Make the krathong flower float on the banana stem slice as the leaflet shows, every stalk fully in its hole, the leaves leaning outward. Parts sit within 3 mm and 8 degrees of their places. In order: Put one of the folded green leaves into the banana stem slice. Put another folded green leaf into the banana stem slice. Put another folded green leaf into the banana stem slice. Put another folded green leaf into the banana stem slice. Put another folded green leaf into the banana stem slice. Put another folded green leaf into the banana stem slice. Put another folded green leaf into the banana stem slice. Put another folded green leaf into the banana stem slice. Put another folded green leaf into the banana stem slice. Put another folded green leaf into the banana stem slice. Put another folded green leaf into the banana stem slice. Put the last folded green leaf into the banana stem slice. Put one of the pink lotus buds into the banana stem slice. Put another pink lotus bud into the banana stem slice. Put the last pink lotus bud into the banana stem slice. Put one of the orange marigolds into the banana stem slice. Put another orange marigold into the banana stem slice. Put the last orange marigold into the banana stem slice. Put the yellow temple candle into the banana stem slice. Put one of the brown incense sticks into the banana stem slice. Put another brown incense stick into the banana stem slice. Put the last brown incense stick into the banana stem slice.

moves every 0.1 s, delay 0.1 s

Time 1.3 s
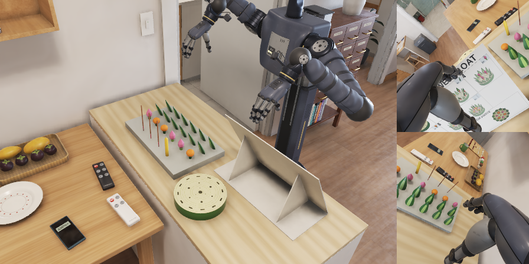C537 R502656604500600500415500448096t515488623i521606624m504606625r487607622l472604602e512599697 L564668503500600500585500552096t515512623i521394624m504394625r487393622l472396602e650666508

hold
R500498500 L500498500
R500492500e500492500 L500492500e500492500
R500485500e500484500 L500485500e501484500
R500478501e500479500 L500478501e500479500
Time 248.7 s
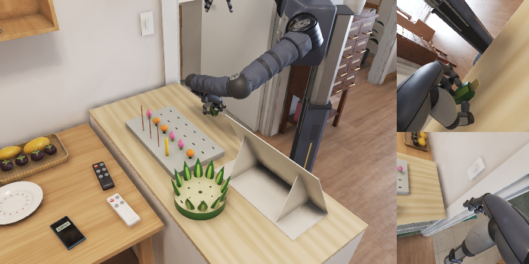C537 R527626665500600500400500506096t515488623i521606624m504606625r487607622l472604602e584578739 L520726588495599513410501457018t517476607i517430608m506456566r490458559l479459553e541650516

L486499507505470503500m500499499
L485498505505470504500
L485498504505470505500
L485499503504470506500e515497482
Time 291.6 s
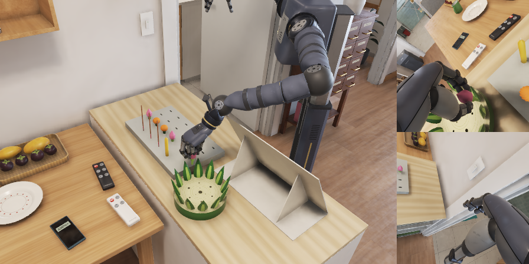C537 R527626665500600500400500506096t515488623i521606624m504606625r487607622l472604602e584577739 L499702481500600500596500529020t515473624i524438625m506437625r490459562l479461556e595620477

L507500473500518501500
L507501476500517501500
L507501476500517500500
L507503475500517500500
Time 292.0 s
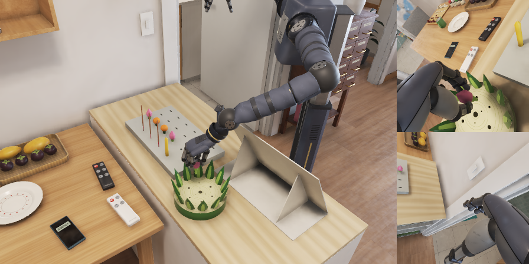C537 R527626665500600500400500506096t515488623i521606624m504606625r487607622l472604602e584577739 L502702470500600501600500503020t514473624i524439625m506437625r490459562l478460556e596618477

L507504475501518500500
L507505474500519500500
L506508475500518501500
L507514474500515501500
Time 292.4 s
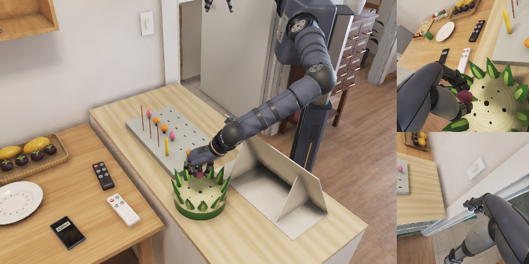C537 R527626665500600500400500506096t515488623i521606624m504606625r487607622l472604602e584577739 L505704458500600501597500477020t514473624i524439625m506437625r490459562l478460556e592623477

L506519479500510500500
L504520489500505500500
L502516497
L501507499
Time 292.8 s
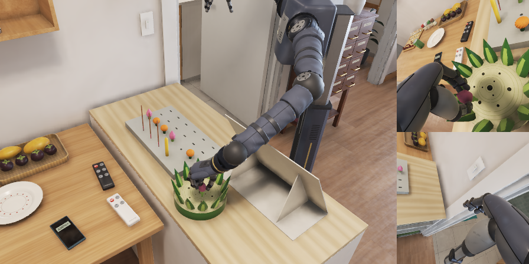C537 R527626665500600500400500506096t515488623i521606624m504606625r487607622l472604602e584577739 L507712451500600502594501465020t514473624i524439625m506437625r490459562l478460556e587630479

L500501500
hold
hold
L499503501496500499500
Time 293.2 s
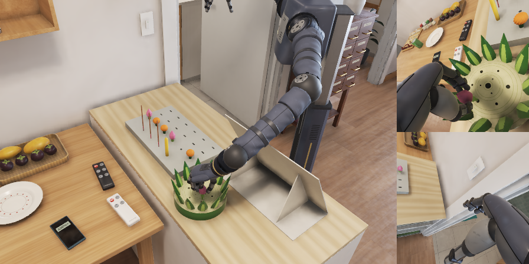C537 R527626665500600500400500506096t515488623i521606624m504606625r487607622l472604602e584577739 L507713451500600501594501465020t514473624i524439625m506437625r490459562l478460556e586630479

L499505502493500499500
L499504502495501500500
L500503501
L499502500
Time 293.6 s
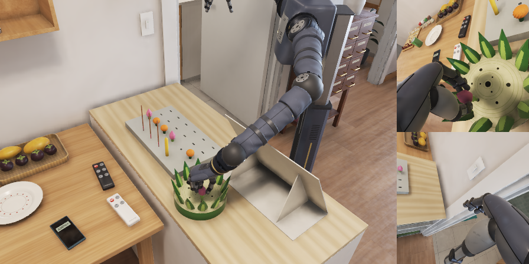C537 R527626665500600500400500506096t515488623i521606624m504606625r487607622l472604602e584577739 L507715451500600495593498465020t514473624i524439625m506437625r490459562l478460556e587629479

L499502500
L499503500
L500503500
L500503500
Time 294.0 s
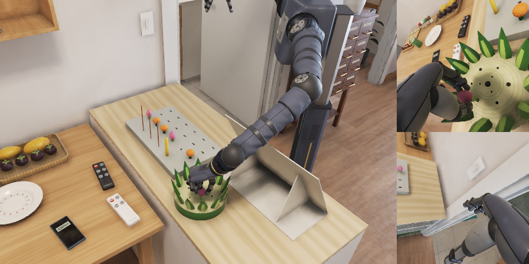C537 R527626665500600500400500506096t515488623i521606624m504606625r487607622l472604602e584577739 L506716451500600495593498464020t514473624i524439625m506437625r490459562l478460556e586630479

L500503500
hold
L500501500
hold
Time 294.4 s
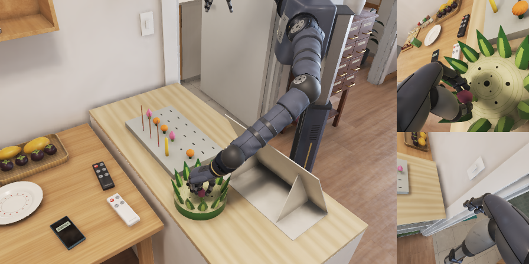C537 R527626665500600500400500506096t515488623i521606624m504606625r487607622l472604602e584577739 L506717451500600495593498464020t514473624i524439625m506437625r490459562l478460556e586631480

hold
L501504500
L501509500
L500511500e495503503
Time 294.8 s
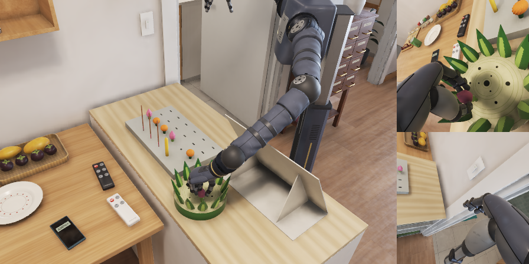C537 R527626665500600500400500506096t515488623i521606624m504606625r487607622l472604602e584577739 L507718451500600495593498465020t514473624i524439625m506437625r490459562l478460556e585632480

L499509500
L499504500
L501502501
hold
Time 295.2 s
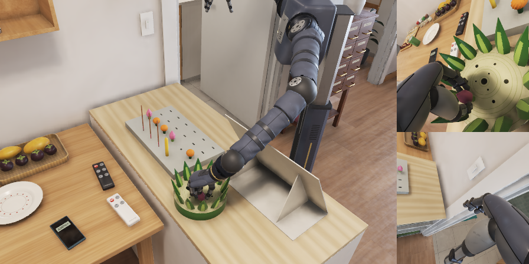C537 R527626665500600500400500506096t515488623i521606624m504606625r487607622l472604602e584577739 L506721451500600495593498465020t514473624i524439625m506437625r490459562l478460556e584633480

hold
L500500500t500497500i500501500
L500499500t500499500i500501500m500501500
L500498500t500501500i500499500m500499500
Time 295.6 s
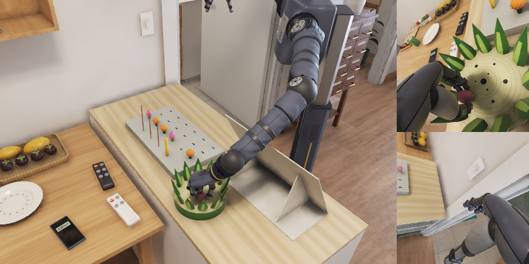C537 R527626665500600500400500506096t515488623i521606624m504606625r487607622l472604602e584577739 L507721451500600495593498464020t514474624i524439625m506437625r490459562l478460556e584633480

L500496500t500502500i500497500m500498500
L500492500t500503500i500496500m500496500
L500487500t500504500i500496500m500496500
L500481500t500501500i500494500m500495500r500500502l500500501
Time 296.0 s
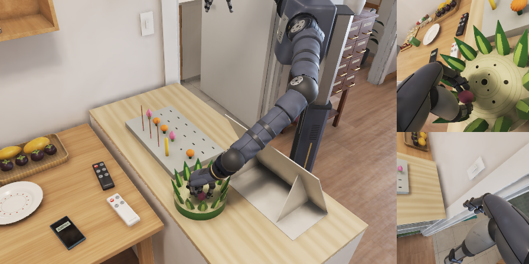C537 R527626665500600500400500506096t515488623i521606624m504606625r487607622l472604602e584577739 L507719451500600495593498465026t514476624i524436625m506434626r490459562l478460556e585631480

L499477502500499500500t501500500l500501502
L497472509500498500500t501499500r500501503l501501503
L493471519500496500500r500500502
L489478531500491500500r500500502
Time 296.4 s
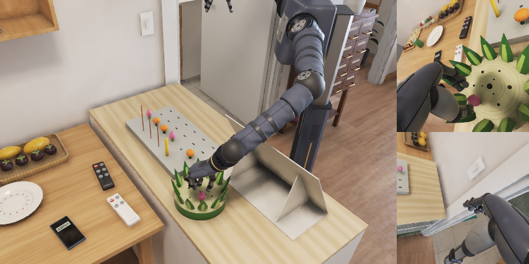C537 R527626665500600500400500506096t515488623i521606624m504606625r487607622l472604602e584577739 L506708454500600495594498466031t515477624i524430625m506430626r490460564l479461558e591624478

L486486541501486500500l500500501
L485492545501483500500
L485496542501483500500
L485499539501484500500
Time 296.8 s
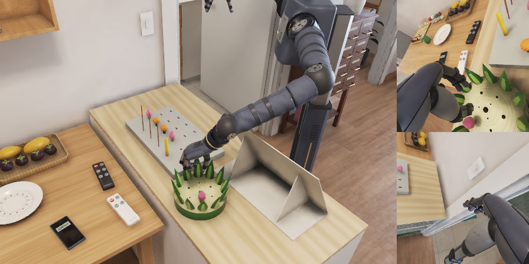C537 R527626665500600500400500506096t515488623i521606624m504606625r487607622l472604602e584577739 L500703471501600495599498486031t515477624i524430625m506430626r490459566l479461559e593621477

L486500539501483500500
L486500541501482501500
L485500543501482501500
L482500549501480501500
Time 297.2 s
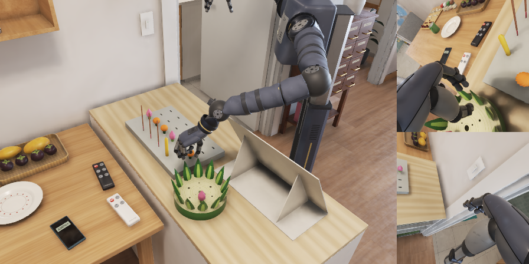C537 R527626665500600500400500506096t515488623i521606624m504606625r487607622l472604602e584577739 L494703488502600497599498511031t515477624i524430625m506430626r490459566l479461559e589624478

L480500555501476501500
L478499559500475501500e456523517
L478499559500475501500
L479501558500476501500
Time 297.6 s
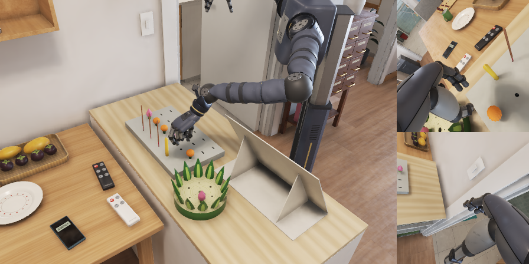C537 R527626665500600500400500506096t515488623i521606624m504606625r487607622l472604602e584578739 L485703512501600499590499543031t515477624i524430625m506430626r490459566l479461559e572634485

L481505556501477501500
L483508549500481501500
L486513542500486500500
L491519529500491500500
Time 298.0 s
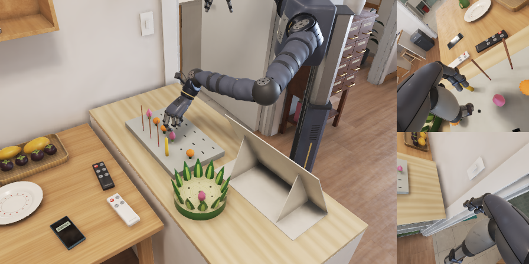C537 R527626665500600500400500506096t515488623i521606624m504606625r487607622l472604602e584578739 L477705534500600500573500569031t515477624i524430625m506430626r490459566l479461559e553645500

L495523517
L498517507500499500500e494506509
hold
hold
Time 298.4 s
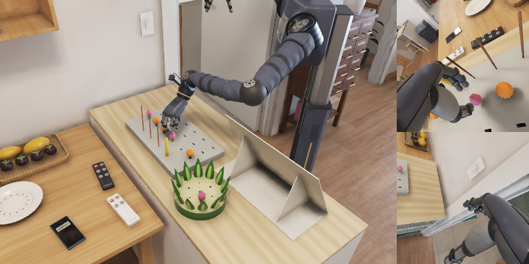C537 R527626665500600500400500506096t515488623i521606624m504606625r487607622l472604602e584578739 L475713541500600500568500573031t515477624i524430625m506430626r490459566l479461559e550648505

L501500500500500500500
hold
Le497492499
Le493482498
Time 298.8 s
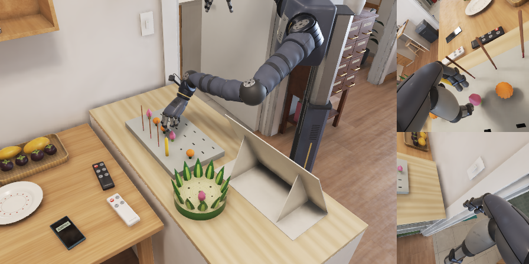C537 R527626665500600500400500506096t515488623i521606624m504606625r487607622l472604602e584578739 L475713541500600500569500573031t515477624i524430625m506430626r490459566l479461559e549647505

Le491479499
Le490477500
Le490477501
Le491479502
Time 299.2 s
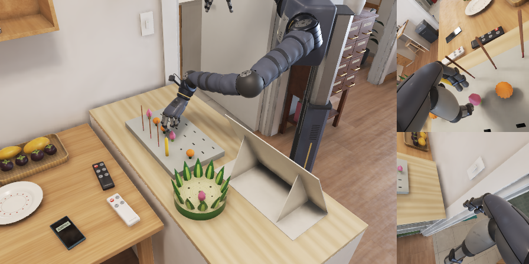C537 R527627665500600500400500506096t515488623i521606624m504606625r487607622l472604602e584578739 L475713541500600500568500573031t515477624i524430625m506430626r490459566l479461559e545638504

Le490478504
Le490477505
Le490477506
Le490478508
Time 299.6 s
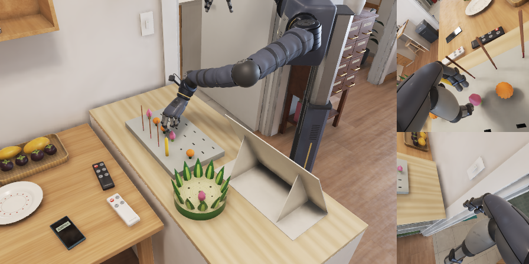C537 R527626665500600500400500506096t515488623i521606624m504606625r487607622l472604602e584578739 L475713541500600500568500573031t515477624i524430625m506430626r490459566l479461559e541628506

Le490478509
hold
hold
hold
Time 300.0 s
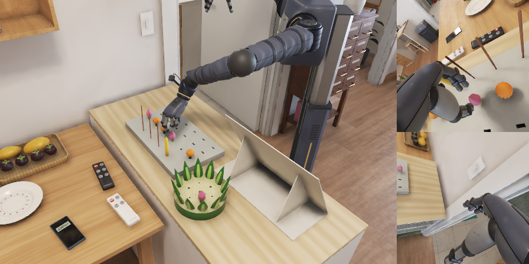C537 R527626665500600500400500506096t515488623i521606624m504606625r487607622l472604602e584578739 L475713541500600500568500573031t515477624i524430625m506430626r490459566l479461559e539622509

hold
hold
L500505500e497500504
L500511500
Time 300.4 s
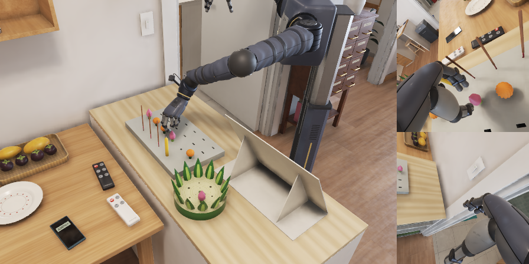C537 R527626665500600500400500506096t515488623i521606624m504606625r487607622l472604602e584577739 L475714541500600500568500573031t515477624i524430625m506430626r490459566l479461559e539622509

L500516500
L500518500
L500516500
L500513500
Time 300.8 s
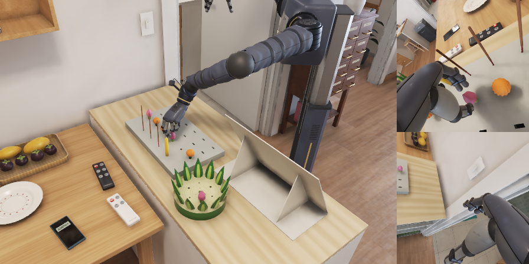C537 R527626665500600500400500506096t515488623i521606624m504606625r487607622l472604602e584577739 L475721541500600500568500573031t515477624i524430625m506430626r490459566l479461559e538626511

L501509501
L501506501
L500503500
hold
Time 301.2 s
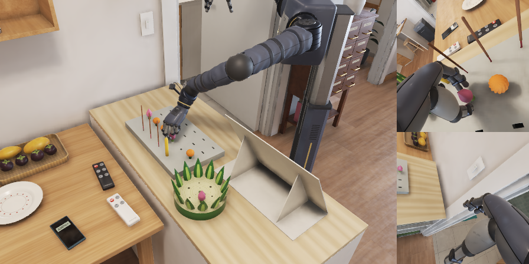C537 R527626665500600500400500506096t515488623i521606624m504606625r487607622l472604602e584577739 L475724541500600500568500573031t515477624i524430625m506430626r490459566l479461559e537628512

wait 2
Lt500495500i500505500m500506500
hold
Lt500495500i500505500m500506500
Lt500496500i500505500m500506500
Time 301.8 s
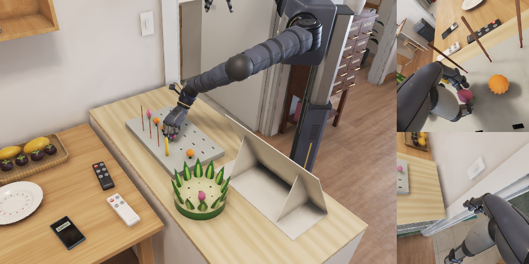C537 R527626665500600500400500506096t515488623i521606624m504606625r487607622l472604602e584577739 L475724541500600500568500573023t515473624i524435625m506435626r490459566l479461559e537628512

Lt500501500i500505500m500501499
Lt500501500i500505500m500500499
L500499500t500498500i499501500m500503499
L500496500t500493498i499501499m500504499r500500499l500500499
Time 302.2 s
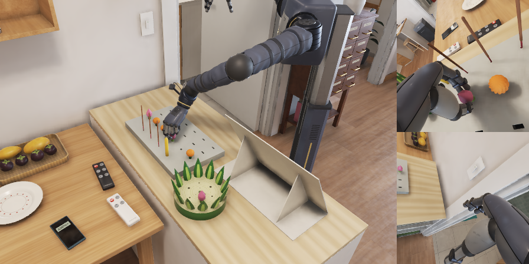C537 R527626665500600500400500506096t515488623i521606624m504606625r487607622l472604602e584577739 L475723541500600500568500573022t515474625i524439626m506436625r490459566l479461559e537628512

L500493500r500500498l500500498
L500491500r500500497
L501487500t500495499r500500497l501499498
L501482499m500504499e501487496
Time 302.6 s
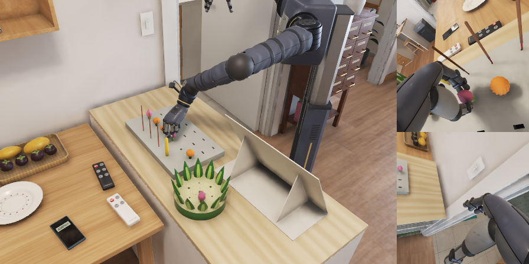C537 R527626665500600500400500506096t515488623i521606624m504606625r487607622l472604602e584577739 L475720541500600500568500573020t515472624i524438625m506437626r490459563l478461557e538626510

L502476493500498500500
L504472482500495500500
L508471469500490499500
L512474457500484499500
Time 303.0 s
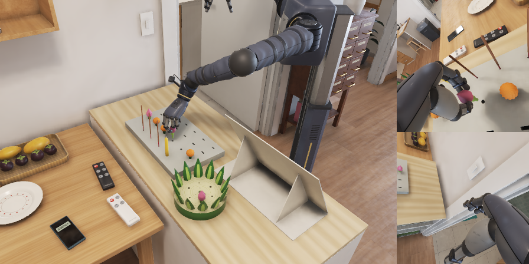C537 R527626665500600500400500506096t515488623i521606624m504606625r487607622l472604602e584577739 L476710536500600500565500576020t515473624i524438625m506437626r490459562l479460556e542619504

L514477448500480499500e523488476
L515480442500478499500e525490478
L516482439500477499500e525492479
L517483439500476499500e526495480
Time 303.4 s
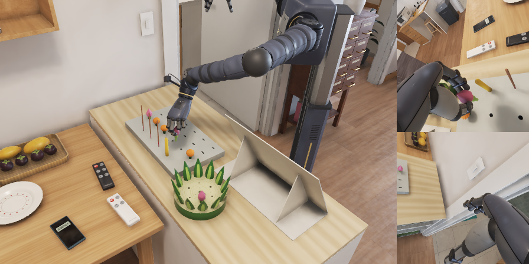C537 R527627665500600500400500506096t515488623i521606624m504606625r487607622l472604602e584577739 L482700513501600500539499592020t515473624i524438625m506437626r490459562l479460556e553615494

L516482439500476499500e524496483
L516483438500477499500e521497486
L516486438499478499500e518497489
L516491438499478500500
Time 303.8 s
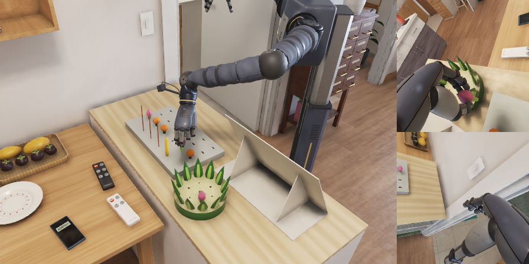C537 R527626665500600500400500506096t515488623i521606624m504606625r487607622l472604602e584577739 L490693487502600502505498600020t515473624i524438625m506437626r490459562l479460556e562614488

L514505448500483500500
L510525466500490500500
L505537482
L501539494
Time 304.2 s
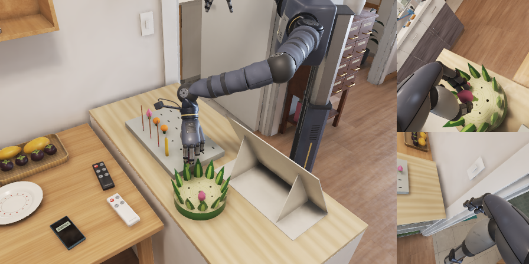C537 R527626665500600500400500506096t515488623i521606624m504606625r487607622l472604602e584577739 L495698468501600502484498599020t515473624i524438625m506437626r490459562l479460556e564618487

L499534500
L499527501e487507508
L500517501e492505505
L501507501500500500500e497502502
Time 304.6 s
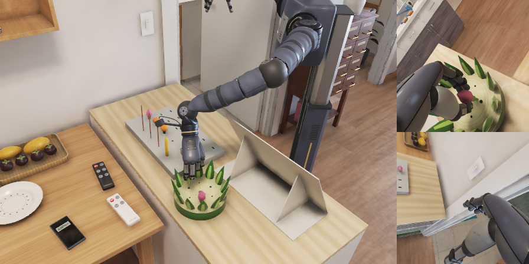C537 R527626665500600500400500506096t515488623i521606624m504606625r487607622l472604602e584577739 L495712467501600502484499599020t515473624i524438625m506437626r490459562l479460556e559622490

L501501500
hold
hold
L500502500500500499500
